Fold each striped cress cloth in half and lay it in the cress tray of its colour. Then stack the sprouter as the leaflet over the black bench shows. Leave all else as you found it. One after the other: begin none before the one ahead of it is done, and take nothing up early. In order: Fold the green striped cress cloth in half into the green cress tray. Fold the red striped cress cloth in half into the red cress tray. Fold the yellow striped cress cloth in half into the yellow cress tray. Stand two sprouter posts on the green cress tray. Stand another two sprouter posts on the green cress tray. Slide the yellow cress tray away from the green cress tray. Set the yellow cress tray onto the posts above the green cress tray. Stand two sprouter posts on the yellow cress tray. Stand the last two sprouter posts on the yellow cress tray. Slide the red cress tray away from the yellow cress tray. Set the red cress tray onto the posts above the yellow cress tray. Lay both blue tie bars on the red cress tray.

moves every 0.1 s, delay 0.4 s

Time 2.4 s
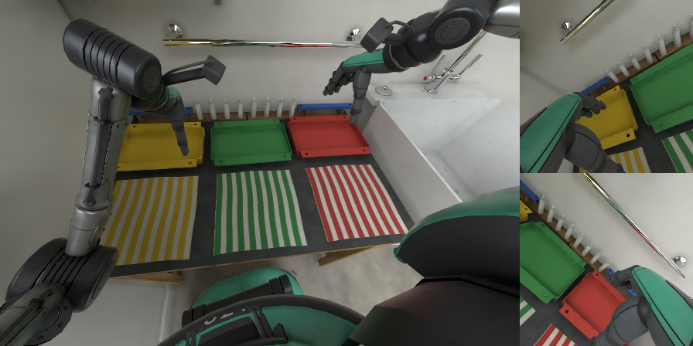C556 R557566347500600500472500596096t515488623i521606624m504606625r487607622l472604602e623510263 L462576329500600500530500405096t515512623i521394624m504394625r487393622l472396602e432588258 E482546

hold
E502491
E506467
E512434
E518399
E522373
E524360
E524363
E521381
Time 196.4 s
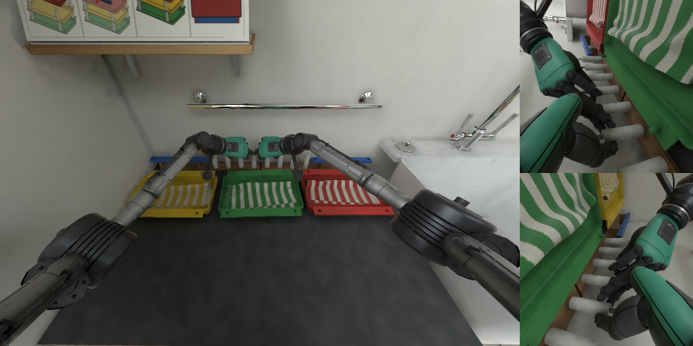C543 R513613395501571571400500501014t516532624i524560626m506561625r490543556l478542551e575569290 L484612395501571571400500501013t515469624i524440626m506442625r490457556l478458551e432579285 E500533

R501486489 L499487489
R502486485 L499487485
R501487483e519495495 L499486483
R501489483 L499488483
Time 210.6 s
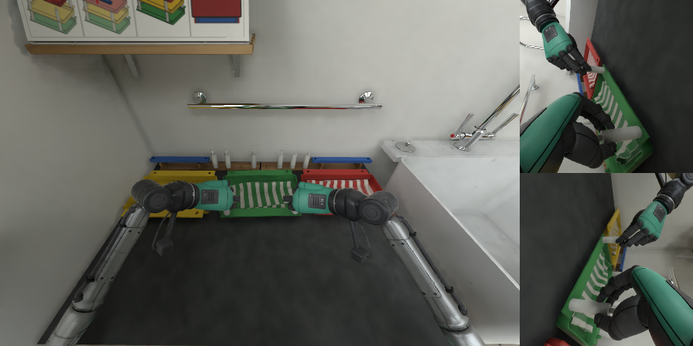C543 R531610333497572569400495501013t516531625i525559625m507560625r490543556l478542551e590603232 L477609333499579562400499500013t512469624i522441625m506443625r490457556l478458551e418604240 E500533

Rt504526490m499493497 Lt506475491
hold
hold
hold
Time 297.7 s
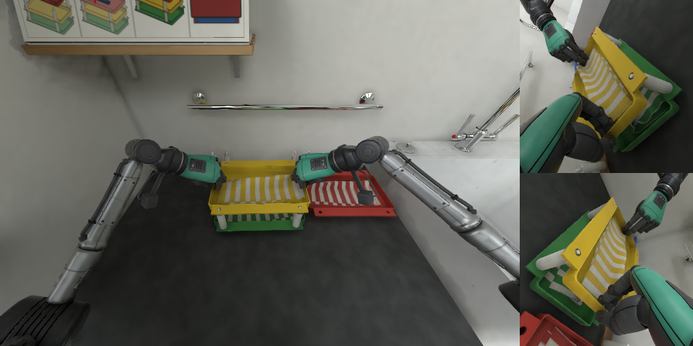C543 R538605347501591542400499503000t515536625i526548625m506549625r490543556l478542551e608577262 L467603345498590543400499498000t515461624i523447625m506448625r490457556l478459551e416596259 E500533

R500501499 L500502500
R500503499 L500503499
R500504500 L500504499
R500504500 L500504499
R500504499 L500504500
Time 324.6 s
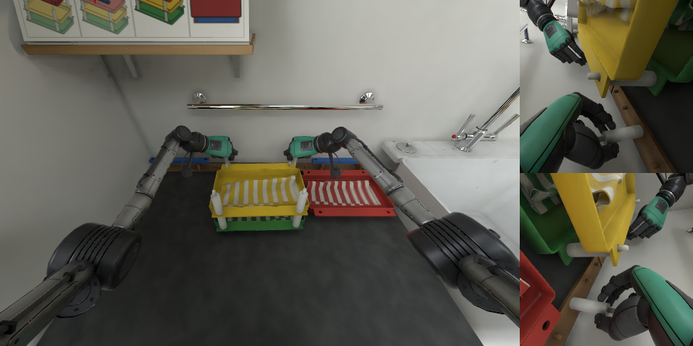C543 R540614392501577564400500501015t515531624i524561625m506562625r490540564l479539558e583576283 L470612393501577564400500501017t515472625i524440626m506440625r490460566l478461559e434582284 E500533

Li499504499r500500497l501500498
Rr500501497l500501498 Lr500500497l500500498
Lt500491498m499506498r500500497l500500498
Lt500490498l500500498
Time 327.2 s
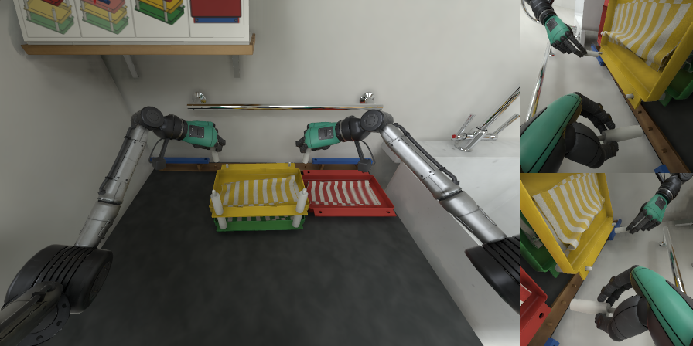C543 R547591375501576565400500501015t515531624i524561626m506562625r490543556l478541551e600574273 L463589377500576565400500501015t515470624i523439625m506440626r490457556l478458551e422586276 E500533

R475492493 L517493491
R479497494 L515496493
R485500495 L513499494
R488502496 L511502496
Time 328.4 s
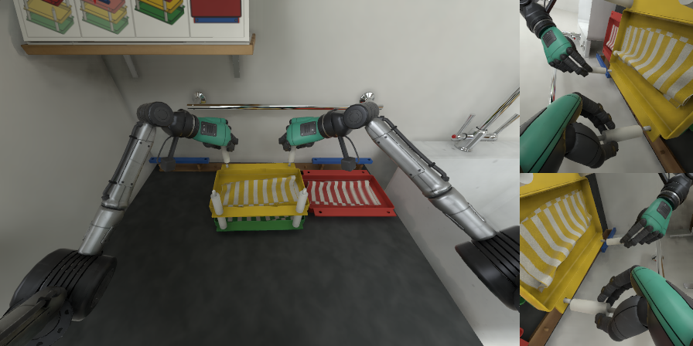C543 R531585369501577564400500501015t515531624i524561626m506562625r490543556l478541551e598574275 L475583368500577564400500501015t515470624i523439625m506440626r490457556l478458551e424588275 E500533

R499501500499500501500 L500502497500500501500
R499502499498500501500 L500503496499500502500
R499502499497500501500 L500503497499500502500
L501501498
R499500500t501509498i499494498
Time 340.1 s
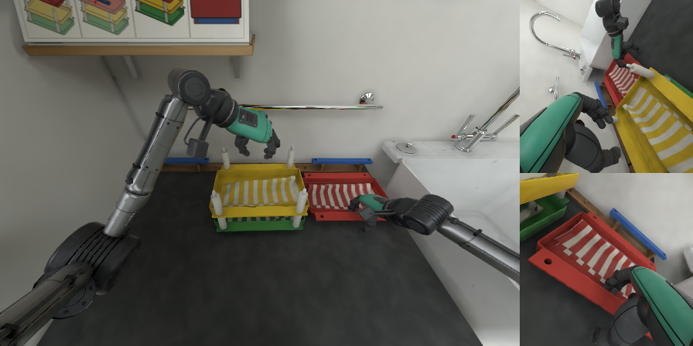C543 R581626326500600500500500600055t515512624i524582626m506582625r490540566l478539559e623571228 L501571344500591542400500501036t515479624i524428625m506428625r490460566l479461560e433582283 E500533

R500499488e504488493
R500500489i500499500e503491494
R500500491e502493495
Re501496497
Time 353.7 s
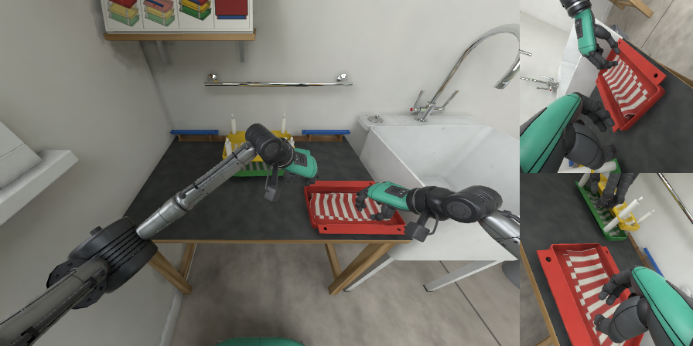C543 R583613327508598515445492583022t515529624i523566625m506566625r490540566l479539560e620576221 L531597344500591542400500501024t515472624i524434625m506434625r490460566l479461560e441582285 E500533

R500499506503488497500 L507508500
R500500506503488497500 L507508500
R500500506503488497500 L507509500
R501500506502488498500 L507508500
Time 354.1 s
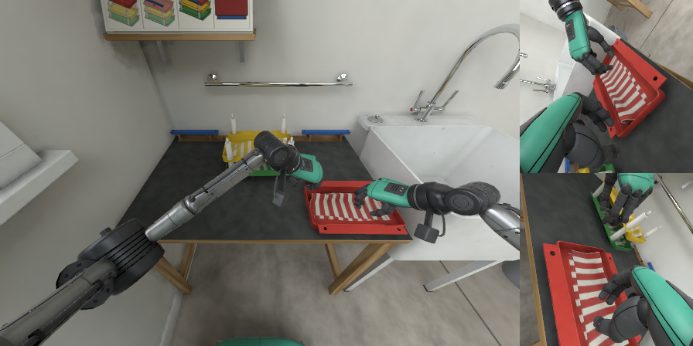C543 R583613329509597521431491572024t515527625i524566625m506566625r490540566l479539560e622574224 L535602344500591542400500502024t515472624i524434625m506434625r490460566l479461560e444583284 E500533

R501501506502488498500 L507508499
R500501507503488498500 L506508499
R500501506503488497500 L506508499
R500500506503488497500 L506507500
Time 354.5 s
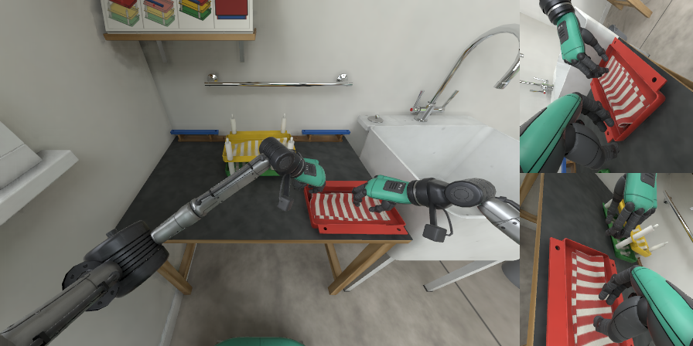C543 R584613332509596527420491559024t515527625i523566625m506566625r490540566l479539560e623573227 L538605344500591542400500502024t515472624i524434625m506434625r490460566l479461560e446584284 E500533

R500500506503488497500 L505508500
R500501507503488497500 L505507499
R500501507503488498500 L505507499
R501501507503488498500 L505507500
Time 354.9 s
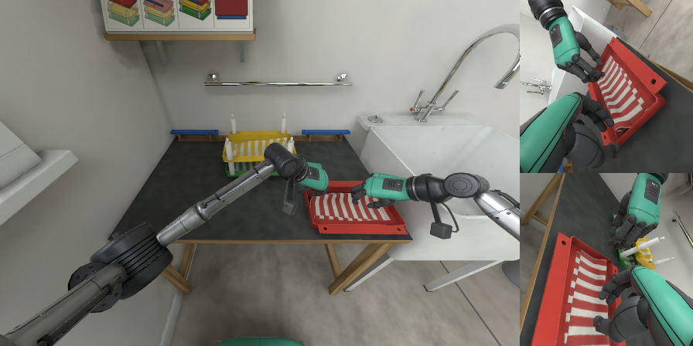C543 R584613335508595531411493544024t515527625i524566625m506566625r490540566l479539560e622573231 L541609343500591542400500502024t515472624i524434625m506434625r490460566l479461560e448584283 E500533

R500502506502488497500 L504507500
R500502506502488497500 L503506499
R500502506503489497500 L502506499
R501502506503490498500 L501505500
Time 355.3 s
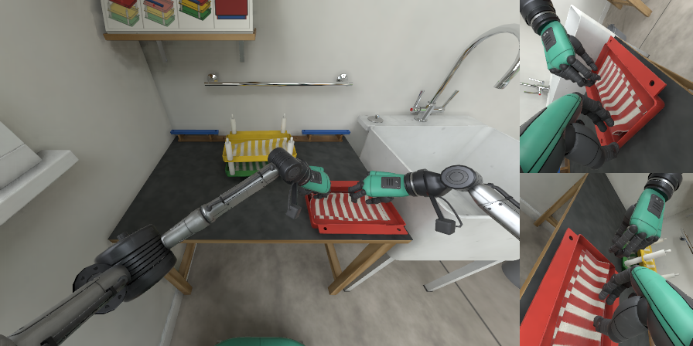C543 R584614338505593536404495528024t515527625i523566625m506566625r490540566l479539560e621575235 L543612343500591542400500502024t515472624i524434625m506434625r490460566l479461560e450585283 E500533

R500502506502491498500 L501504500
R500501504501492498500 L501503500
R500500503501495499500
hold
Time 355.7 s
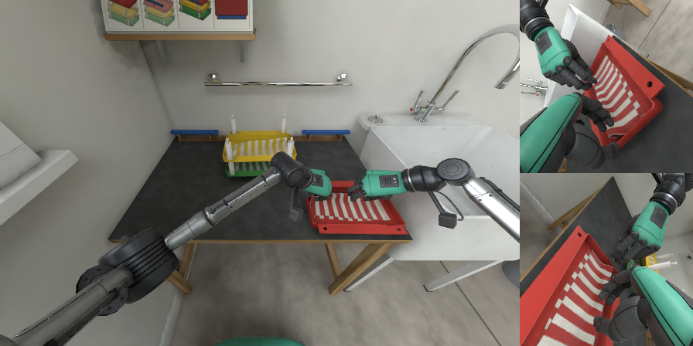C543 R584615340503592540401498512024t515527625i523566625m506566625r490540566l479539560e619576240 L544615343500591542400500502024t515472624i524434625m506434625r490460566l479461560e451586282 E500533

hold
hold
L499503500
L498507500
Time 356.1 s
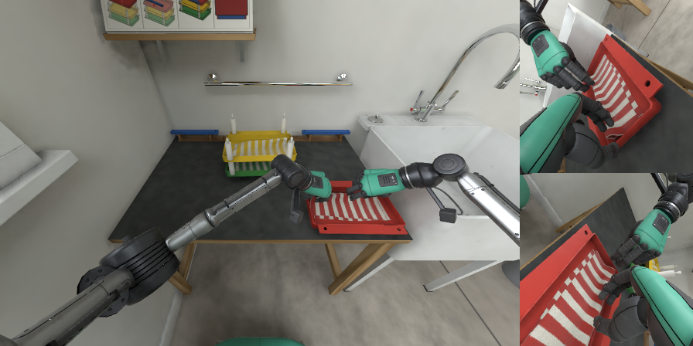C543 R584615342500591542400500501024t515527625i523566625m506566625r490540566l479539560e617577243 L545616343501591542400500502024t515472624i524434625m506434625r490460566l479461560e451586282 E500533

L498511500
L497512500
L497513500
L497513500
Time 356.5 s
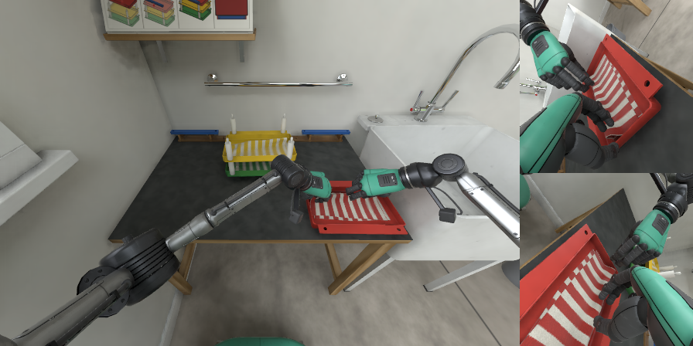C543 R584615343500591542400500500024t515527625i523566625m506566625r490540566l479539560e617577244 L545617343501591542400500502024t515472624i524434625m506434625r490460566l479461560e451586282 E500533

L498512500
L498509500
L499505500
L499502500
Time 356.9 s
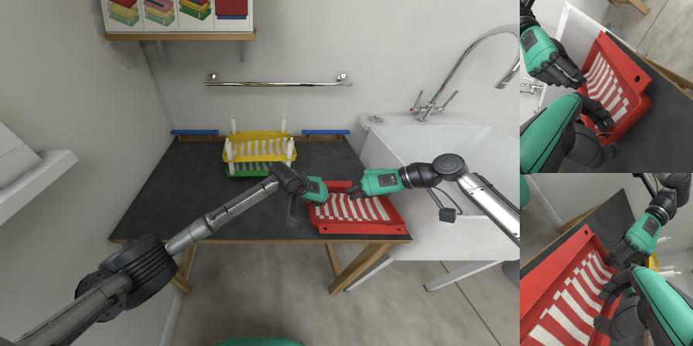C543 R584615343500591542400500500024t515527625i523566625m506566625r490540566l479539560e617577244 L544622343501591542400500502024t515472624i524434625m506434625r490460566l479461560e450588281 E500533

hold
hold
Lt500495500i500505500m500505500
hold
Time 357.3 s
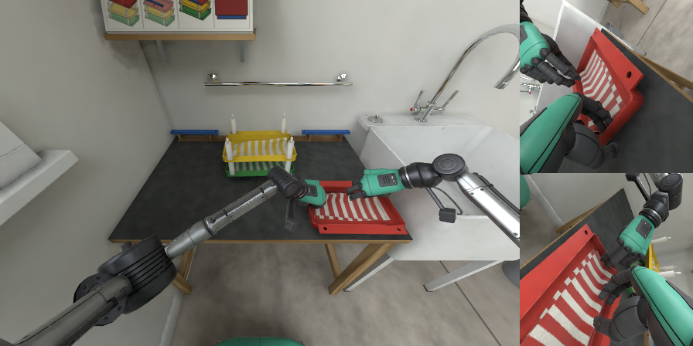C543 R584615343500591542400500500024t515527625i523566625m506566625r490540566l479539560e617577244 L543625344501591542400500502024t515472624i524434625m506434625r490460566l479461560e450589280 E500533

Lt500495500i500505500m500505500
Lt500495500i500505500m500505500
Lt500496500i500505500m500505500
Lt500496500i500505500m499500500
Lt500495500i500506500m500498500
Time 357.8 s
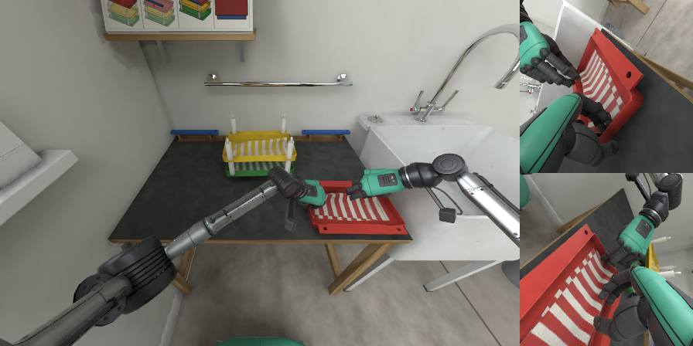C543 R584615343500591542400500501024t515527625i523566625m506566625r490540566l479539560e617577244 L543625344501591542400500502015t515468624i524438625m506438625r490460566l479461560e450589280 E500533

Li500501500
Lt500495500
Lt500495500
Lt500495500
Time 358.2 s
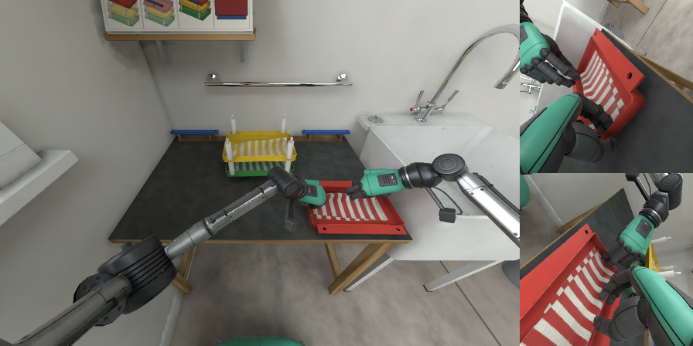C543 R584615343500591542400500501024t515527625i523566625m506566625r490540566l479539560e617577244 L543625344501591542400500502007t515463624i524442626m506441625r490460566l479461560e450589280 E500533

Lt500497499i500502499m500501499
Lt500493497i499506498m500505498r500500499l500500499
Lt501487494i498509497m499508497r500500497l501500497
Lt502483493i498511497m499508497
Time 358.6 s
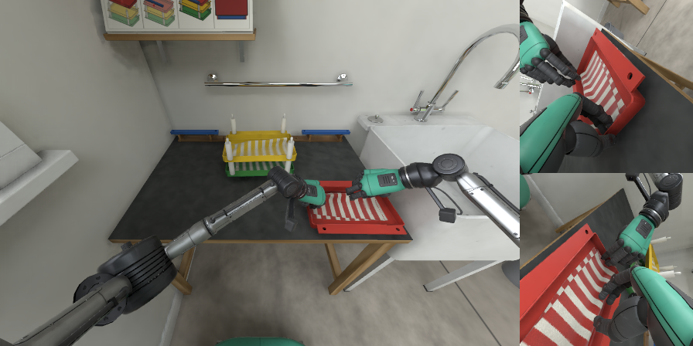C543 R584615343500591542400500501024t515527625i523566625m506566625r490540566l479539560e617577244 L543625344501591542400500502003t515458625i524442626m507439626r490460566l479461560e450589280 E500533

Lr500500497l501499497
L499500500r500500497l501500497
L495500500r500500497l500500498
L489500500r500500497l500500498
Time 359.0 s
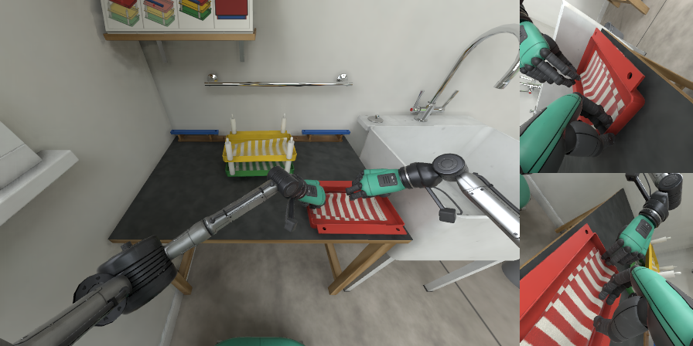C543 R584615343500591542400500501024t515527625i523566625m506566625r490540566l479539560e617577244 L543625344501591542400500502000t515457624i524443625m506443624r490460564l479461558e450589280 E500533

L485500500
L483500500i498510496r500499497l500499498
L482500500500499500500
L480500500
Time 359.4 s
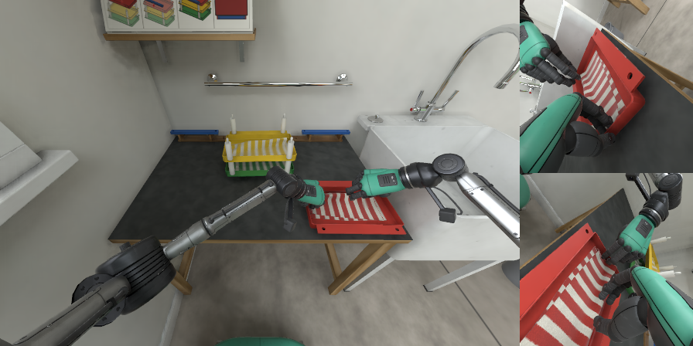C543 R584615343500591542400500501024t515527625i523566625m506566625r490540566l479539560e617577244 L542625344501591542400500502000t515457624i524444626m506443624r490460561l479461555e449589280 E500533

L479500500r499499499l500499498
L478500500
L478500500
L478500500r500499499l500499499
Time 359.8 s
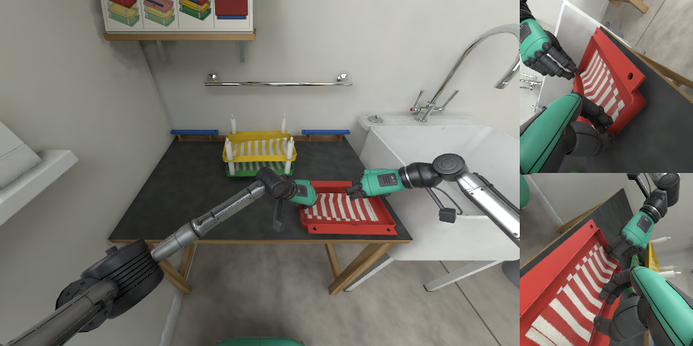C543 R584615343500591542400500500024t515527625i523566625m506566625r490540566l479539560e617577244 L535625344501591542400500501000t515457624i524444626m506443624r490459558l479460553e444590278 E500533

L478500500
L478500500500499501500
L479500500
L480500501
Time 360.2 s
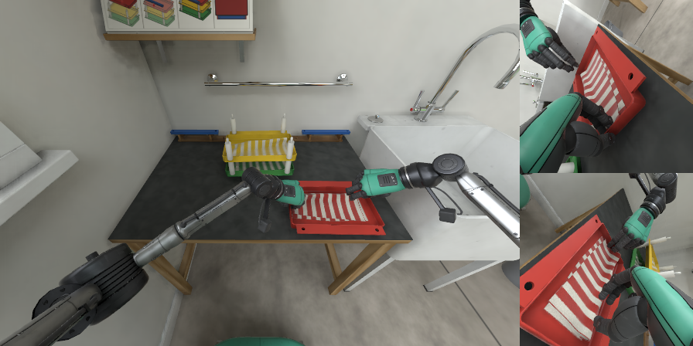C543 R584615343500591542400500500024t515527625i523566625m506566625r490540566l479539560e617577244 L526625343501591542400500501000t515457624i524444626m506443624r490459557l478459551e436591277 E500533

L482500501
L484499500
L486499500500500500500
L489499500
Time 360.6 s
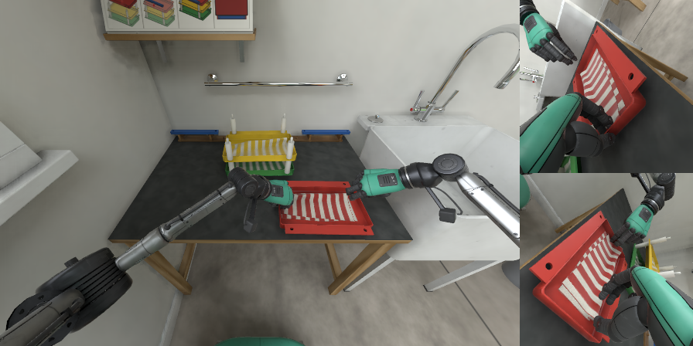C543 R584615343500591542400500500024t515527625i523566625m506566625r490540566l479539560e617577244 L518625344500591542400500500000t515457624i524444626m506443624r490458556l478458550e430591275 E500533

L493499500
hold
hold
hold
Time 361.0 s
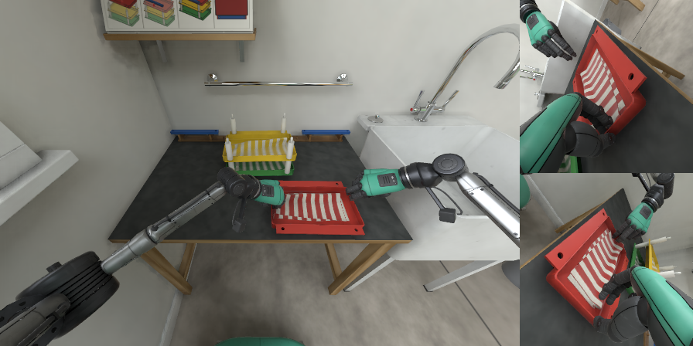C543 R584615343500591542400500500024t515527625i523566625m506566625r490540566l479539560e617577244 L511625344500591542400500500000t515457624i524444626m506443624r490458556l478458550e424590273 E500533

Le505506496
L501500500e514515489
Le521521484
Le525521482
Le527520482
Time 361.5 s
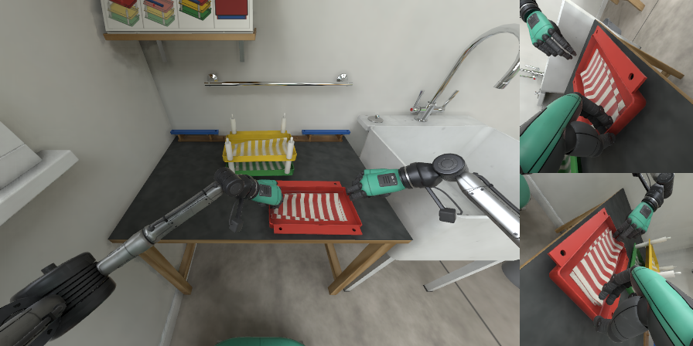C543 R584615343500591542400500501024t515527625i523566625m506566625r490540566l479539560e617577244 L510625344500591542400500500000t515457624i524444626m506443624r490458556l478458550e423590272 E500533

L500500499e523515485
hold
hold
R499501499t500501500
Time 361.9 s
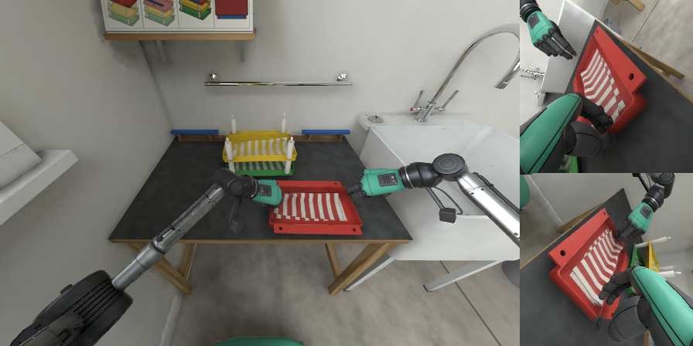C543 R584615343500591542400500501024t515527625i523566625m506566625r490540566l479539560e617577244 L510625344500591542400500500000t515457624i524444626m506443624r490458556l478458550e430597267 E500533

R499505499t500503499
R499509499500501500500t500507498i500498499m500498499r500500499l500500499
R499513499t500501500i500501500m500501500r499500500l501500500
R498515498500501500500t500504500i500499500m500499500r500500499l500500499
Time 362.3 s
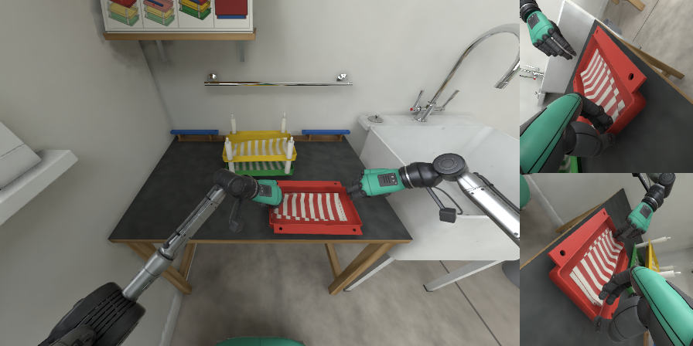C543 R584615343500591542400500501024t515527625i523566625m506566625r490540566l479539560e617577244 L510625344500591542400500500000t515457624i524444626m506443624r490458556l478458550e436601263 E500533

R498516498500501500500t500506499i500497500m500497500r500500497l500500497
R498516498t501508498m500496499l501500497
R499515498500501500500t500496501i500500501m500500501r500500502l500500502
R499512498i500501501m500501501r500500502l500500502
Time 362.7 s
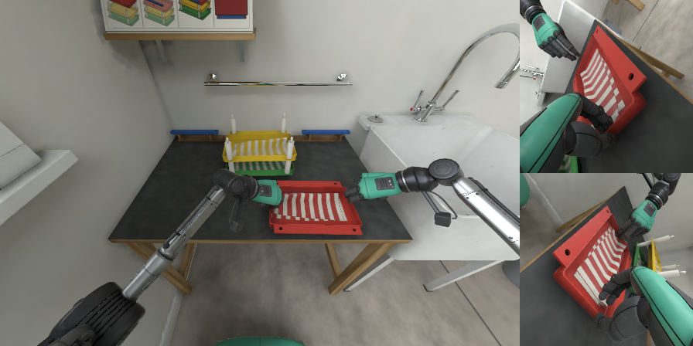C543 R584619342500591542400500501020t515531624i523566625m506566625r490540566l479539559e617578243 L510625344500591542400500500000t515457624i524444626m506443624r490458556l478458550e436601263 E500533

R499506499r500500502
Rr500500501l500500501
R500500500
hold
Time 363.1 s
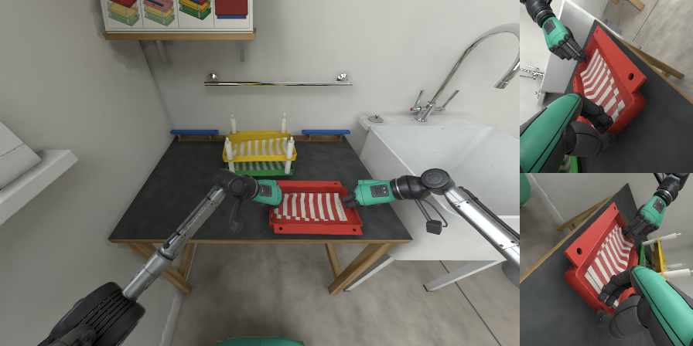C543 R583626341501591542400500503015t516534623i524564625m506564625r490540565l479539558e616580242 L510625344500591542400500500000t515457624i524444626m506443624r490458556l478458550e436601263 E500533

hold
Rt500505500i500494500m500495500
hold
Rt500505500i500494500m500495500
Rt500505500i500494500m500495500
Rt500505500i500494500m500495500
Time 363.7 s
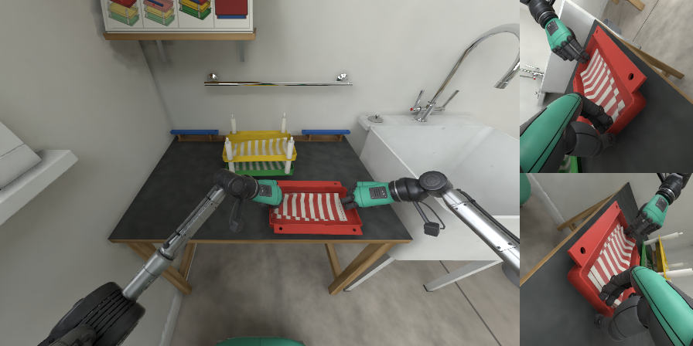C543 R583627341501591542400500503019t515530624i524564626m506564625r490540566l478539560e615581241 L510625344500591542400500500000t515457624i524444626m506443624r490458556l478458550e436601263 E500533

Rt500505500i500493500m500495500
Rt500505500m500495500
Rt500503499i499496499m500499499
Rt501510496i498494497m500497497r500500498l501500498
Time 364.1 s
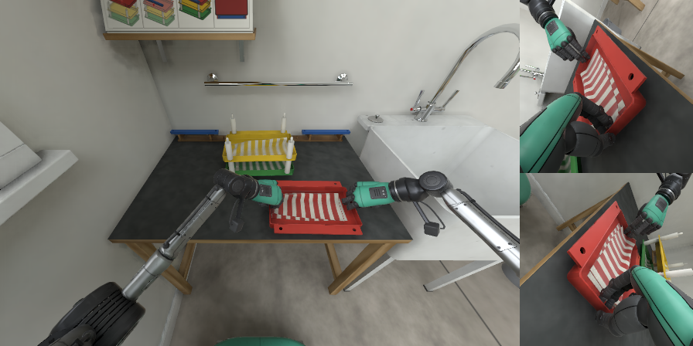C543 R583627341501591542400500503005t515536625i524556626m506557625r490540566l478539560e615581241 L510625344500591542400500500000t515457624i524444626m506443624r490458556l478458550e436601263 E500533

Rt501515493i498491496m499494496r500500497
Rt501512496i498493497m499495498r500500497l501500497
Rt501511496r500500497
Rt501513496i498492497m500495498r500500497l501500497
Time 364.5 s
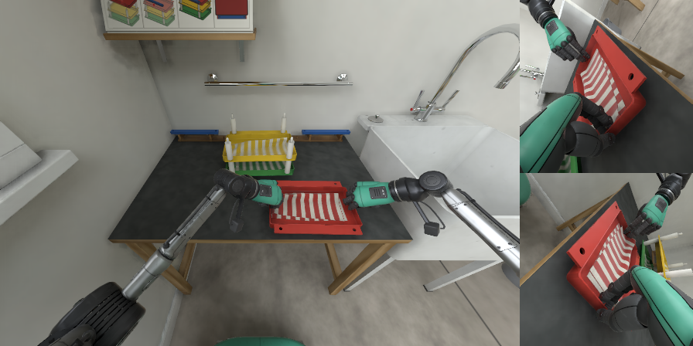C543 R583627341501591542400500503000t515539625i524553626m506554626r490540566l478539560e615581241 L510625344500591542400500500000t515457624i524444626m506443624r490458556l478458550e436601263 E500533

Rt501513495r500500497
Rt501511496i498493497m500496498r500500497l500500498
R500499500r500500497l500500498
R500497500 L499497500
R500493500r500501498l500501498 L499494500
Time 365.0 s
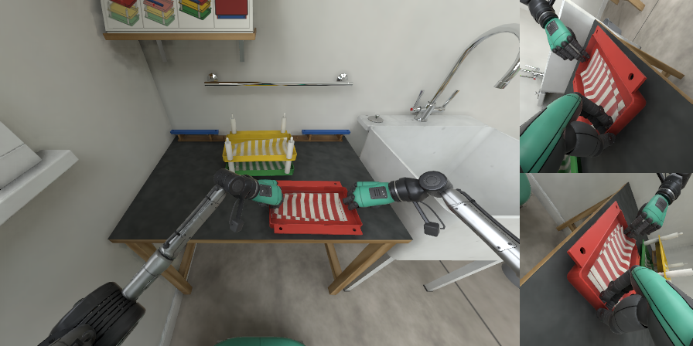C543 R583627341501591542400499503000t515540624i524553626m506553625r490540562l479539556e615581241 L510625344500591542400500500000t515457624i524444626m506443624r490458556l478458550e436601263 E500533

R499490500 L499491500
R499489500t501512495i499491496m500495497 L499489500
R499490500t501511496i499492497r499501499l500501499 L499490499500499500500
R499491500m500496498 L499491499
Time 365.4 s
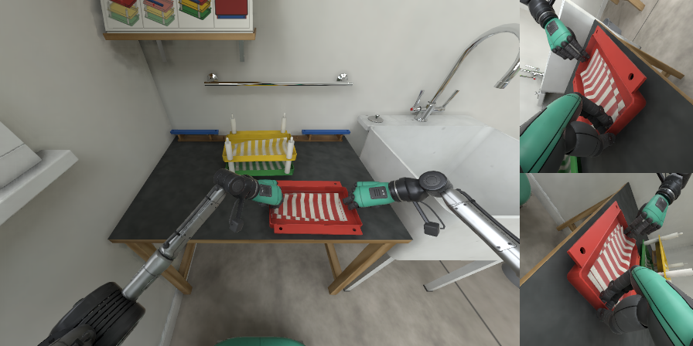C543 R583627341501591542400500503000t515540624i523553626m506554625r490540558l479539553e615581241 L510625344500591542400500500000t515457624i524444626m506443624r490458556l478458550e436601263 E500533

Rr500501499l500501499
R500497500r500502499
L500499500
hold
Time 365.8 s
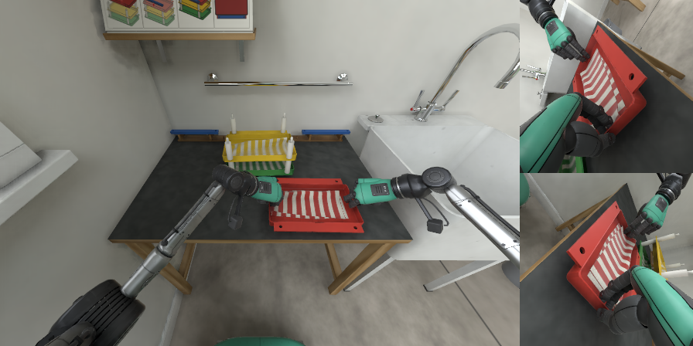C543 R582623341501591542400500503000t515540624i524553625m506553625r490541557l478541552e616580241 L510621344500591542400500500000t515457624i524444626m506443624r490458556l478458550e436600264 E500533

hold
R497495499 L497495500
R494491499 L494490499
R492486500501499499500 L491486499
R490484499 L490484499
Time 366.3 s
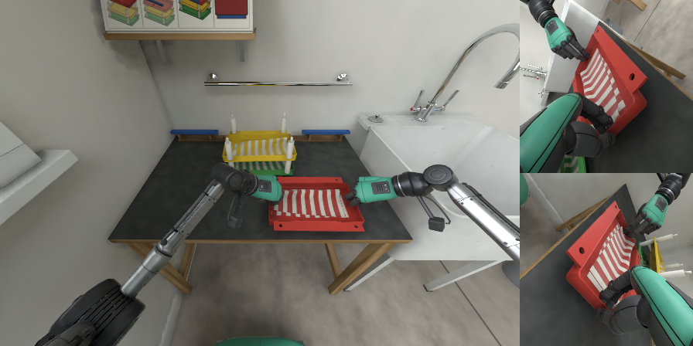C543 R582622341501591542400500503000t515540624i524553626m506554625r490543556l478542551e616579242 L510620343500591542400500499000t515457624i524444626m506443624r490458556l478458550e436600264 E500533

R489482499t501513496i498492497m499495498 L489482500
R488482499t501514495i497491497 L488482499
R488482500t502516494i497490496m499494497 L487482499
R487482500 L487482500500499500500
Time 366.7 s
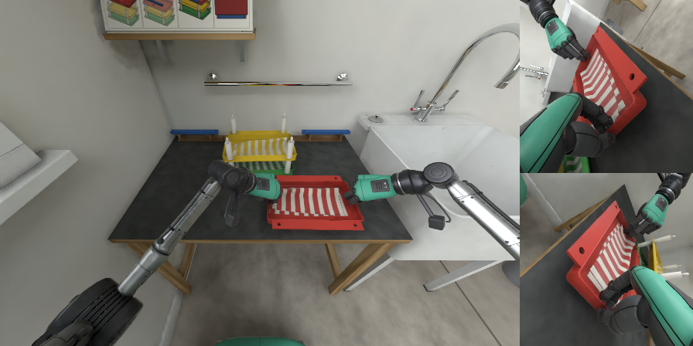C543 R580619341501591543400500503000t515540624i524553626m506554625r490543556l478542551e617579242 L508617343500591542400500499000t515457624i524444626m506443624r490458556l478458550e434600264 E500533

R487482500 L487482500
R487482500 L487482500
R487483500500499500500 L487483499
R487483501 L486483499
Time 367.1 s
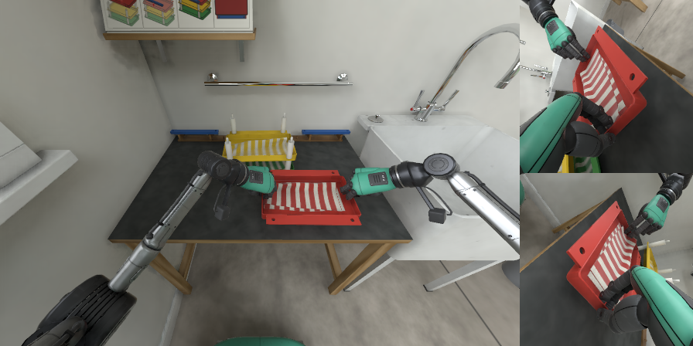C543 R576612341501590543400500502000t515540624i524553626m506553625r490543556l478542551e617578243 L503610343500591542400500499000t515457624i524444626m506443624r490458556l478458550e431598266 E500533

R487483500 L486483500
R486483500 L486483500500499500500
R486483500 L486484500e496497502
R486483501500499500500 L485484499e496497502
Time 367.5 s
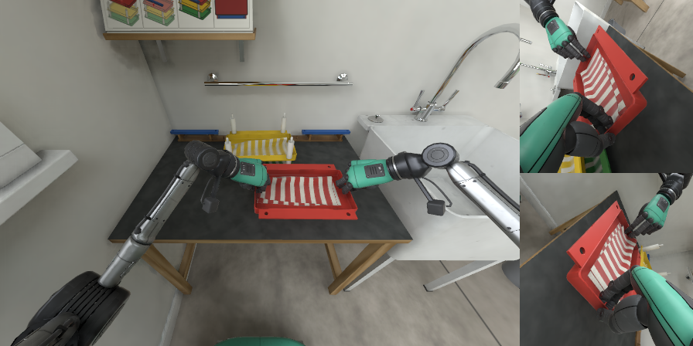C543 R570605342501590543400500502000t515540624i524553626m506553625r490543556l478542551e617577246 L498603343499591542400500498000t515457624i524444626m506443624r490458556l478458550e429596267 E500533

R486483501 L486484500
R486484500 L485484500
R486484500 L485484500
R485484500500499501500 L485484500500499500500
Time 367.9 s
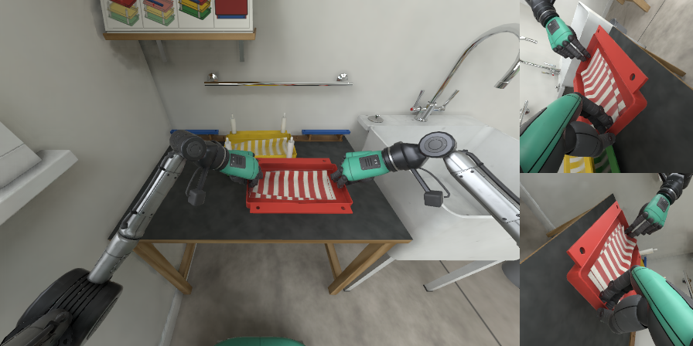C543 R565599342501590543400500501000t515540624i524553626m506553625r490543556l478542551e616576249 L492597343499590543400500497000t515457624i524444626m506443624r490458556l478458550e426595268 E500533

R485484501 L484484500
R485485501500499500500 L484484500
R485485501 L484485500
R484485501 L484485500500499501500
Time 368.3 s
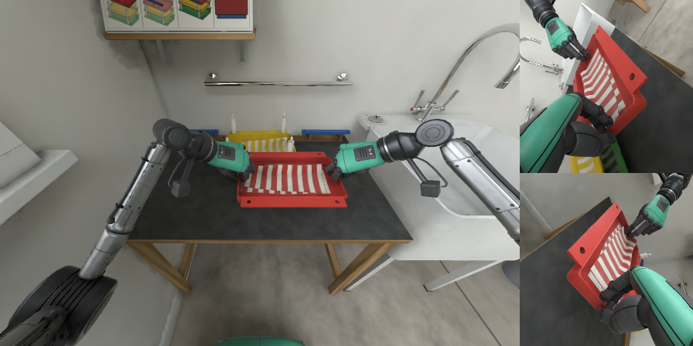C543 R559592343501590543400500501000t515540624i524553626m506553625r490543556l478542551e614576254 L487591343499590543400500497000t515457624i524444626m506443624r490458556l478458550e424593269 E500533

R484485501 L484485500
R484485501500499500500 L484485500
R484485502 L484486500
R484485502 L483486501500499500500
